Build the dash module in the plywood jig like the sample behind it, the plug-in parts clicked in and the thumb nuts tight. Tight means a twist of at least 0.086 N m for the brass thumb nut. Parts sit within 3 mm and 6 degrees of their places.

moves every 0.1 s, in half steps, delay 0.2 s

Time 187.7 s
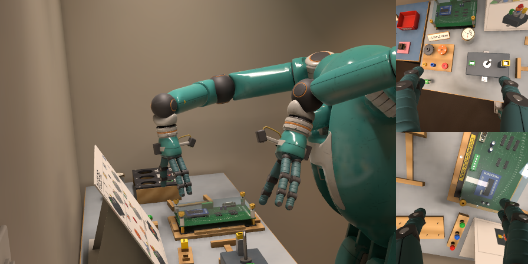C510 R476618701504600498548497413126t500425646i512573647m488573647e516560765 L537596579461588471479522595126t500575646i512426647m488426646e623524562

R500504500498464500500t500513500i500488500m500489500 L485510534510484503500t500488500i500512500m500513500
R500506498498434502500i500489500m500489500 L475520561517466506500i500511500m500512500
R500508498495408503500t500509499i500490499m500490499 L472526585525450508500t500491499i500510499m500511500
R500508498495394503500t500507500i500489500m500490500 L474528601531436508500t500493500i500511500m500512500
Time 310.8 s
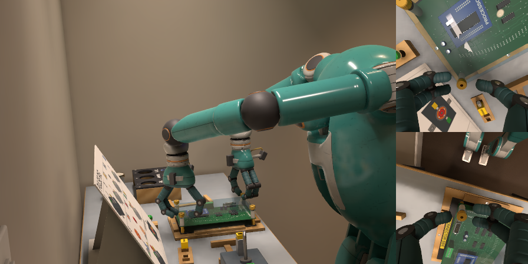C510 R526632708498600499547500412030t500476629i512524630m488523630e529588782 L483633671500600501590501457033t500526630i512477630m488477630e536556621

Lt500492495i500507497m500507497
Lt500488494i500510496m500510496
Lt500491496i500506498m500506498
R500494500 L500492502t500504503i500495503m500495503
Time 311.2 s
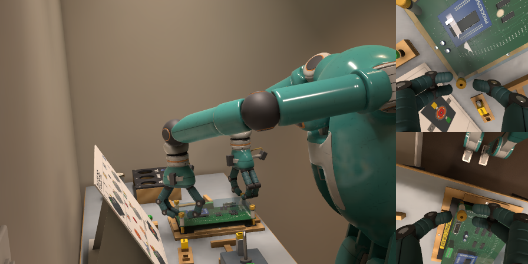C510 R526632708498600499547500412030t500476629i512524630m488523630e529588782 L483633670500600501590500457026t500523628i512481629m488481629e536556621

R500484502500498500500 L500484498498498500500
R495464505500482502500e485468504 L503464494498490502500m500493503
R490448511501462506500e476436513 L510448487499478504500t500503501
R482444526503436510500e480424527 L527440467501456508500i500498500
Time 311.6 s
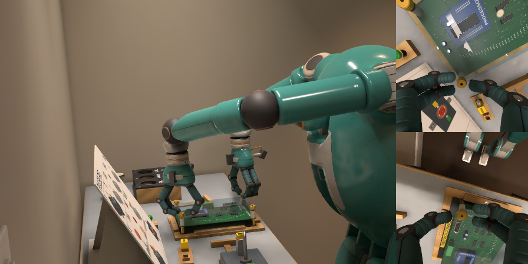C510 R526630709498600499549500413030t500476629i512524630m488523630e528585783 L483631670500600500591500459026t500522629i512479630m488479630e536554620

R474452541504414515500e496432546 L546446444500436512500
R471464546508404515500e507444553 L559460428502418514500
R469472546510402518500e511448552 L564466422506406517500
R469480546514402518500 L563474424509400520500
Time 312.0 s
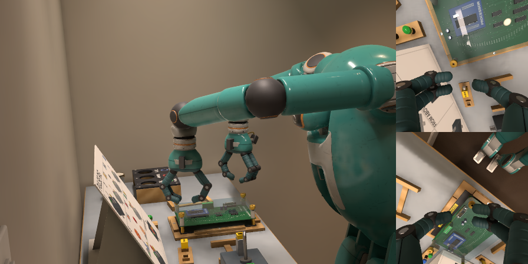C510 R520618716488599499589510456030t500476629i512524630m488523630e526571791 L491618660491600499600509503030t500524629i512477631m488477631e542544603

R471482544516402516500 L563478426511400520500e562470418
R472480542520402517500 L561474428515402520500
R472482542522402519500 L561476428517402521500
R471484544526402518500e530470547 L563478424522402519500
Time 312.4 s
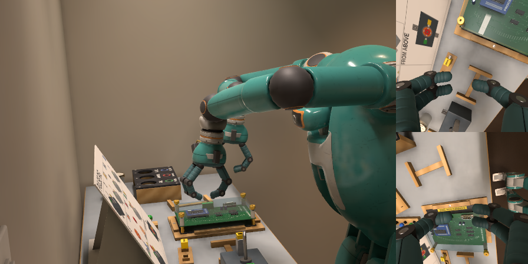C510 R515614725478597498596522518030t500476629i512523630m488523630e530561801 L503613645479598496576518562030t500524629i512477631m488477631e556537584

R469480544528404518500 L566474420523406521500
R469480546530406518500 L566474420523416519500
R467480548534408519500 L561476426522430517500
R464478552536410519500 L546482446514452512500
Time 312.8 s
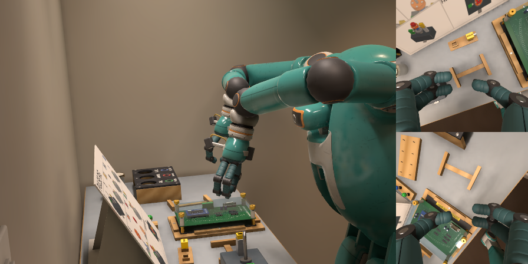C510 R508610734466594497556522580030t500476629i512523630m488523630e537553811 L516607628468595494515512598030t500524629i512477631m488477631e576535569

R464478553534418519500 L529490466507474505500
R471482546526440514500 L512494484504488503500
R479486533517462508500 L503498494
R490492517510482503500
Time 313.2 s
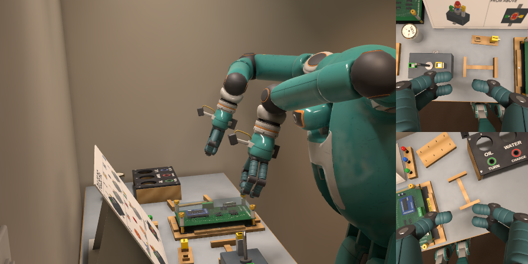C510 R501605745455589497497502600030t500476629i512523630m488523630e547545820 L525604618463593492484502599030t500524629i512477631m488477631e589532563

R497498506504494501500
hold
hold
hold
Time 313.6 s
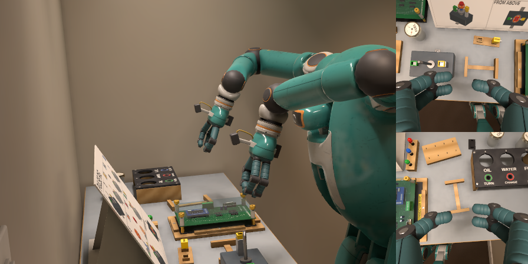C510 R499604748454589497485496599030t500476629i512523630m488523630e549543821 L525604618463592492483502599030t500524629i512477631m488477631e589532563

hold
hold
hold
hold
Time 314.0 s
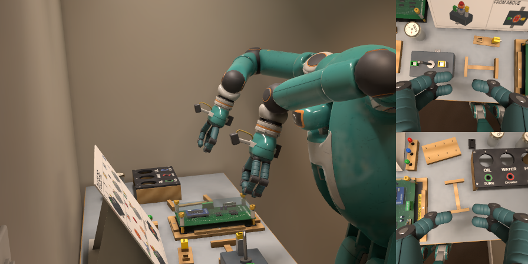C510 R499604748454589497485496599030t500476629i512523630m488523630e549543821 L525604618463593492483502599030t500524629i512477631m488477631e589532563

hold
hold
hold
hold
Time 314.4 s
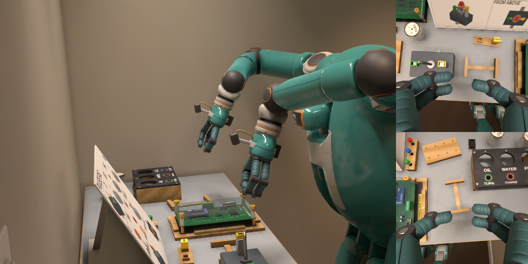C510 R499604748454589497485496599030t500476629i512523630m488523630e549543821 L525604618463592492483502599030t500524629i512477631m488477631e589532563

done
